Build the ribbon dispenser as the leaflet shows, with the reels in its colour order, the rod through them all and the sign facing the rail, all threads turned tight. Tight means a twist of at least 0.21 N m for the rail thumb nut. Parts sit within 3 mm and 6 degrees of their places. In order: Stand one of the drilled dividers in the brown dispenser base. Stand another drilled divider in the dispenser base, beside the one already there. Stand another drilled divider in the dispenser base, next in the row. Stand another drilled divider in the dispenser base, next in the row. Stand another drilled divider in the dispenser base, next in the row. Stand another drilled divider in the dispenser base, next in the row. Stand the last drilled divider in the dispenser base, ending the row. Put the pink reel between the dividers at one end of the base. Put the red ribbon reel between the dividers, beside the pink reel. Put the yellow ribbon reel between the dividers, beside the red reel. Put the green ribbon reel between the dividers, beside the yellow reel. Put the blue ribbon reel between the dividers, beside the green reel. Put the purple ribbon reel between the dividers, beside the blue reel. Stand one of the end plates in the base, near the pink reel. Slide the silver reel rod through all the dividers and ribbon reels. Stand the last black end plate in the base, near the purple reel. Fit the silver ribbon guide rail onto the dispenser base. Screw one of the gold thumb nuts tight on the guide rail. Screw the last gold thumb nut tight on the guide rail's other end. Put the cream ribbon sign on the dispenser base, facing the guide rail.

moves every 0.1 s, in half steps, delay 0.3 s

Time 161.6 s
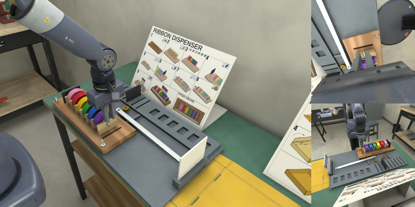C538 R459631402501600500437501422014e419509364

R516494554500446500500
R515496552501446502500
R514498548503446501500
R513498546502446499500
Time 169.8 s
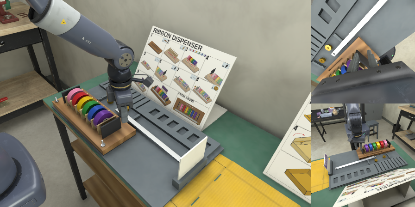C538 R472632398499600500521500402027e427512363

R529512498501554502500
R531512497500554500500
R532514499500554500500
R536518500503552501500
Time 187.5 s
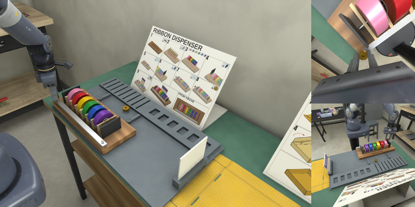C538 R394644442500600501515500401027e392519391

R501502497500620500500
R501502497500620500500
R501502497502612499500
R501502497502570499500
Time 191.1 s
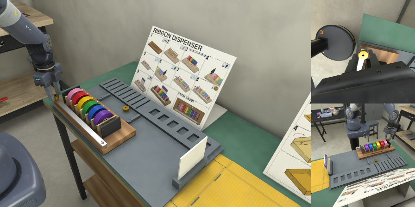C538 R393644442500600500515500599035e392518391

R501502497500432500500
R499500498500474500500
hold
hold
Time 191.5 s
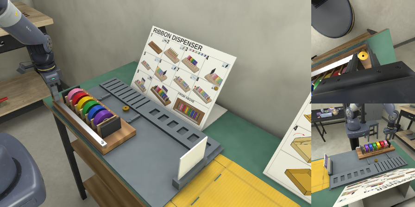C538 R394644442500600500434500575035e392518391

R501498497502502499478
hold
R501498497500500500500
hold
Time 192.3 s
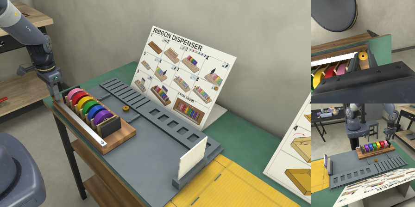C538 R394644442500600501426500567026e392518391

R501498497501618502500
R501498497500618500500
R501498497500618500500
R501498497501618502500
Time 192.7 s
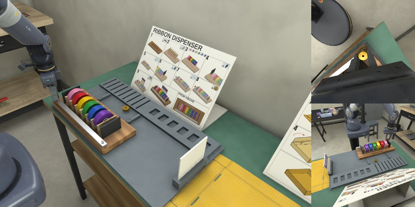C538 R394644442500600501476499597025e392518391

R501498497500618500500
R501498497500620500500
R501498497501618502500
R501498497500618500500
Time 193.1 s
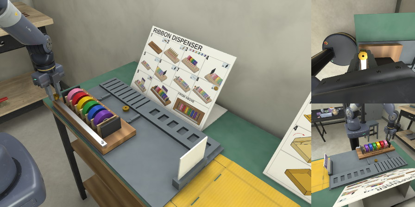C538 R394644442500600501569499573025e392519391

R501498497500618500500
R501498497501618502500
R501498497501618502500
R501498497501618502500
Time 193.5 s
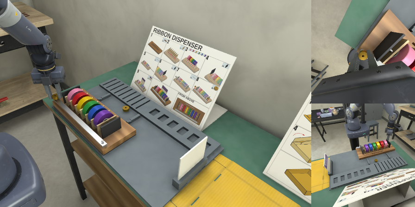C538 R394644442501600500600499491025e392519391

R501498497500618500500
R501498497500620500500
R501498497502618499500
R501498497502616499500
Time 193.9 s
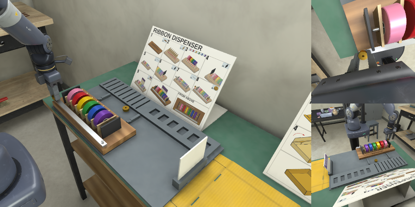C538 R394644442500600500556500417025e392519391

R501498497501618502500
R501498497501618502500
R501498497500618500500
R501498497500618500500
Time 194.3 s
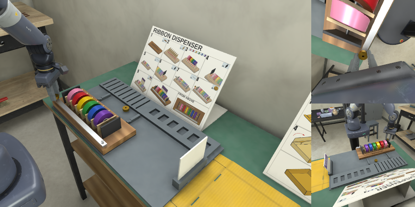C538 R394645442500600500470500405025e392519391

R501498497500610500500
R501498497500568500500
R501498497500526500500
hold
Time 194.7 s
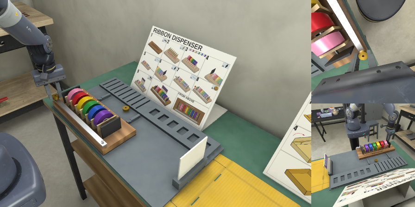C538 R394645442500600501407500463025e392519391

hold
R501498497500498500510
hold
hold
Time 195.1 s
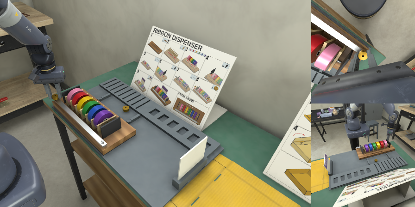C538 R394645442500600501401500483025e392519391

R499498498
R499498498500492500500
R499496498500450500500
R500494500500406500500
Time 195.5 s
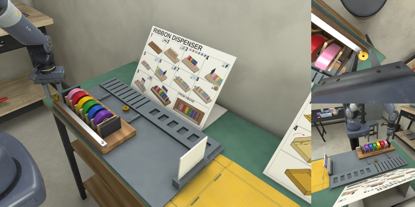C538 R394644442500600500402500483035e392518391

R502494499500386500500
R501496497500382500500
R501498497500382500500
R499500498500382500500
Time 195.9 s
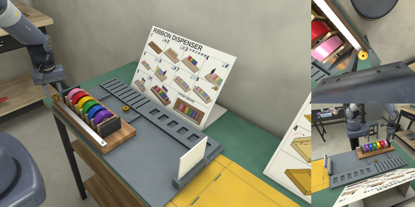C538 R394644442500600500421500439035e392518391

R499500498500382500500
R501498497500382500500
R501498497500380500500
R501500497500382500500
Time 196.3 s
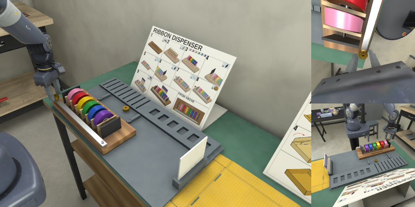C538 R393644442500600500497500400035e392518391

R499500498500382500500
R501498497500384500500
R501498497500382500500
R501498497500382500500
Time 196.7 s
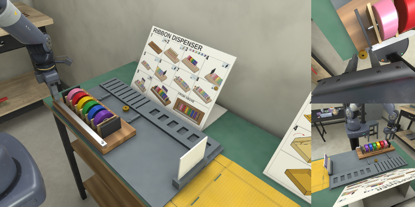C538 R394644442500600501577500436035e392518391

R500498500500380500500
R500498500500380500500
R501500497499382498500
R501500497499382498500
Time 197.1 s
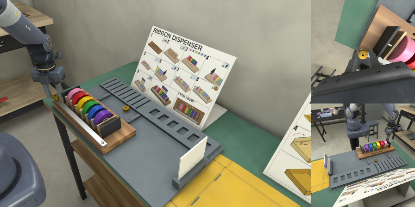C538 R394644442500600501598500519035e392518391

R501498497500382500500
R501498497500382500500
R501498497500382500500
R499500498500380500500
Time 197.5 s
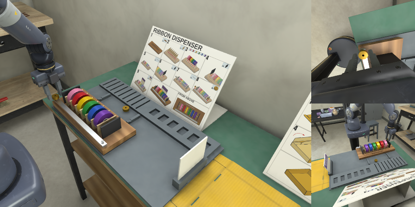C538 R393644442500600500546500589035e392518391

R499502498500380500500
R501504497500392500500
R501502497500432500500
R501500497500476500500
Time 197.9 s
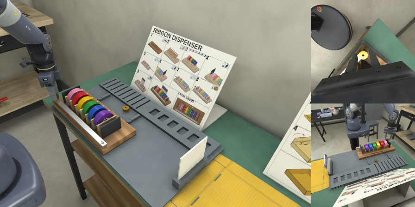C538 R393644442500600500459500591035e392518391

hold
hold
R502498499500502500478
hold
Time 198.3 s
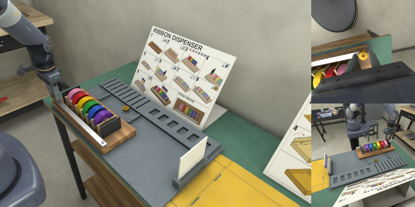C538 R394644442500600500425500567035e392519391

hold
hold
R499498498502508499500
R499498498502548499500
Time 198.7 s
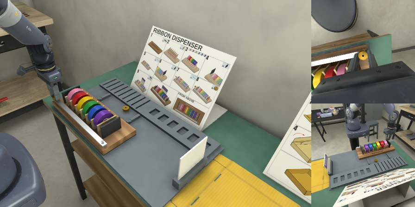C538 R394644442500600500426500567026e392519391

R501500497501594502500
R501500497501614502500
R501498497500618500500
R501498497500618500500
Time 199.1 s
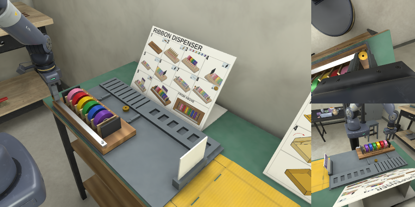C538 R394644442500600501455500589025e392518391

R501498497500618500500
R501498497501618502500
R501498497501620502500
R501498497500618500500
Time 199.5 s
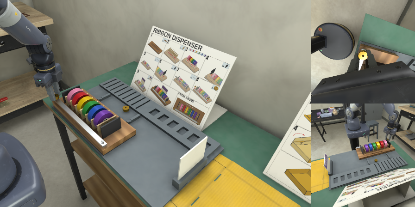C538 R394644442501600500541499591025e392518391

R501498497500620500500
R501498497500618500500
R501498497501618502500
R501498497501618502500
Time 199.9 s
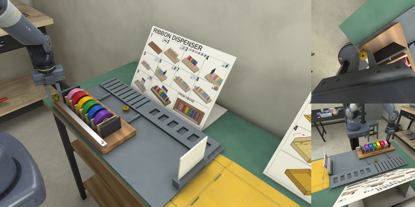C538 R394644442501600501597499525025e392518391

R501498497501618502500
R501498497501618502500
R501498497501620502500
R501498497500620500500
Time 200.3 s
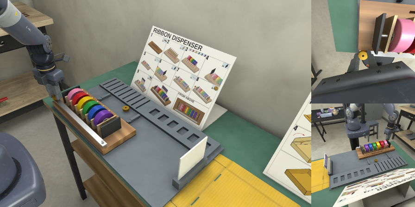C538 R394644442501600500580500441025e392519391

R501498497500618500500
R501498497500618500500
R501498497500618500500
R501498497502618499500
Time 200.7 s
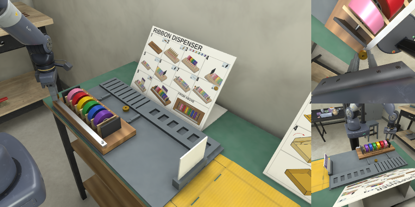C538 R394644442500600500503500400025e392519391

R501498497502618499500
R501498497500618500500
R501498497500610500500
R501498497500568500500
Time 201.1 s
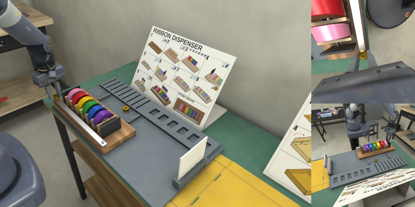C538 R394645442500600500424501435025e392519391

hold
hold
R501498497500500500500
hold
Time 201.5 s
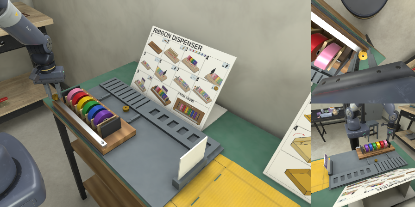C538 R394645442500600500402500482025e392519391

hold
R501498497500500500510
hold
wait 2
R499498498502492499500
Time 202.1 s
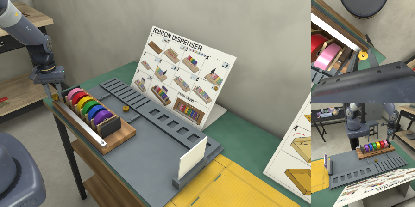C538 R394644442500600500402500483035e392519391

R499496498500450500500
R499494498500406500500
R502494499500386500500
R501496497500382500500
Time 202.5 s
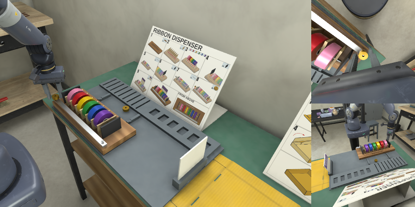C538 R394644442501600500406501467035e392518391

R499498498500382500500
R499500498500380500500
R501500497500382500500
R501498497500382500500
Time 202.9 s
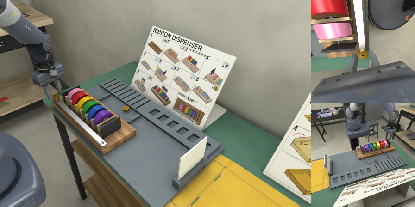C538 R393644442501600501465501406035e392518391

R501498497500382500500
R501498497500380500500
R502500499500382500500
R500498500499382498500
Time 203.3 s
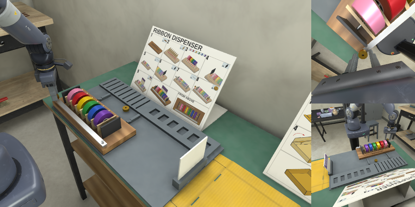C538 R394644442500600501551501414035e392518391

R499498498499382498500
R501498497500382500500
R501500497500384500500
R501500497500382500500
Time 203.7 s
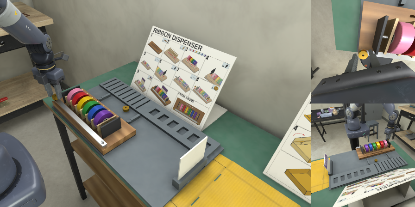C538 R393644442501600501597500476035e392518391

R499498498499380498500
R501498497499382498500
R501498497500382500500
R501500497500382500500
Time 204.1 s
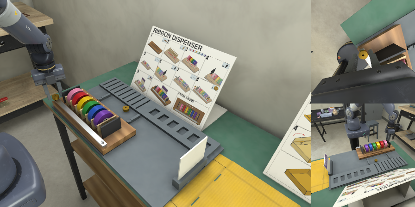C538 R394644442500600501573499569035e392518391

R501498497500380500500
R499500498500382500500
R500502500500382500500
R501504497500390500500
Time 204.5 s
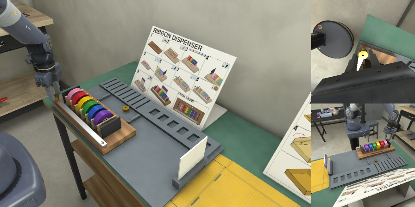C538 R394644442500600500492500600035e392518391

R501502497500432500500
R501500497500476500500
hold
hold
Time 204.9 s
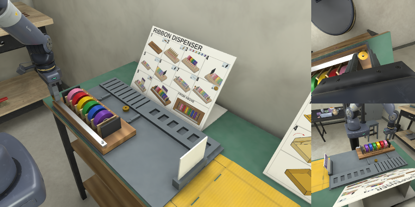C538 R394644442500600500427500568035e392519391

R501498497502500499478
hold
R499498498
hold
R501498497498508501500
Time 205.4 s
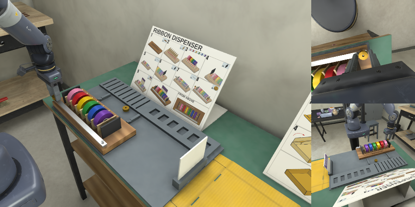C538 R394644442500600501425500567030e392518391

R501498497500550500500
R501498497500596500500
R501498497500614500500
R501498497500618500500
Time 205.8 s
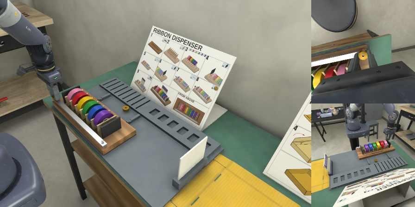C538 R394644442500600500431500572026e392518391

R501498497500618500500
R499498498501618502500
R499498498501618502500
R499498498500620500500
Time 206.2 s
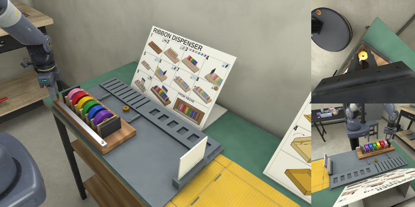C538 R394644442501600500509500600025e392519391

R499498498500620500500
R499498498501618502500
R501498497501618502500
R501498497501618502500
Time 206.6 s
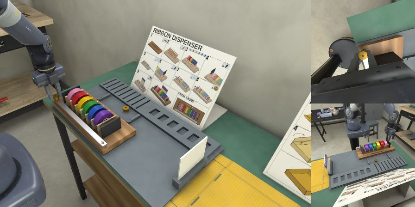C538 R394644442501600500583499555025e392519391

R501498497501618502500
R501498497501618502500
R499498498503620501500
R501498497502620499500
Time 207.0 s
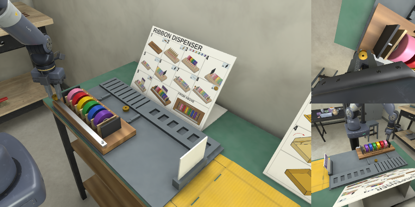C538 R394644442500600500595500470025e392519391

R501498497501620502500
R501498497501620502500
R501498497500618500500
R501498497500618500500
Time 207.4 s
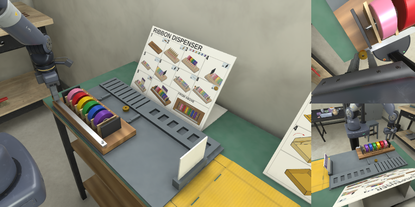C538 R394645442501600500536500407025e392519391

R501498497500618500500
R501498497500620500500
R501498497500618500500
R501498497500610500500
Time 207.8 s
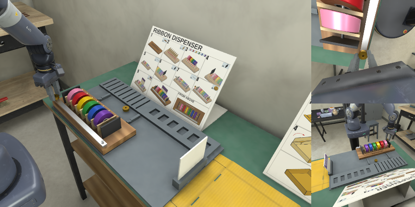C538 R394645442500600501450501414025e392519391

R501498497500568500500
R501498497500524500500
hold
hold
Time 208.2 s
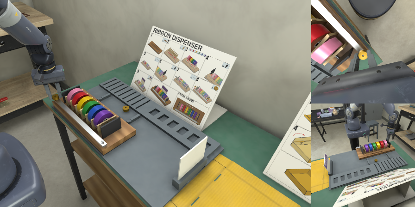C538 R394645442500600500402501478025e392519391

R501498497500500500510
hold
hold
R499498498
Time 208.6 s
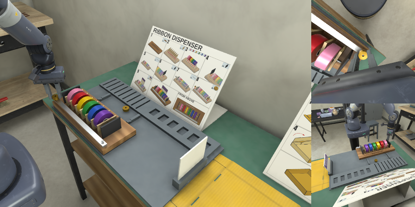C538 R394645442500600500401501483025e392519391

R499498498500492500500
R499496498500452500500
R500494500500412500500
R501494497500394500500
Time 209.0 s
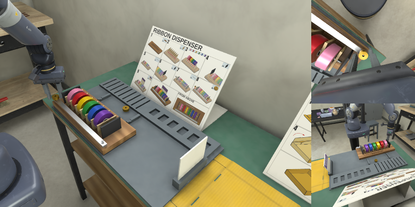C538 R394644442501600500401501483035e392519391

R501496497500390500500
R501498497500388500500
R500500500500388500500
R499500498500390500500
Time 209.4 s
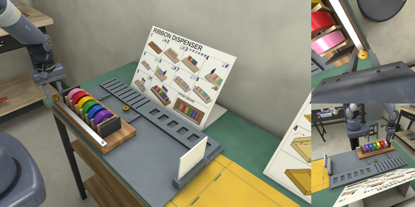C538 R394644442501600500432501427035e392518391

R501498497500390500500
R501498497500390500500
R501498497500388500500
R501500497498390501500
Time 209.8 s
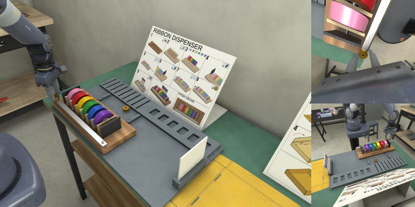C538 R393644442501600501509501400035e392518391

R501498497500390500500
R500498500500390500500
R499498498500392500500
R501500497500390500500
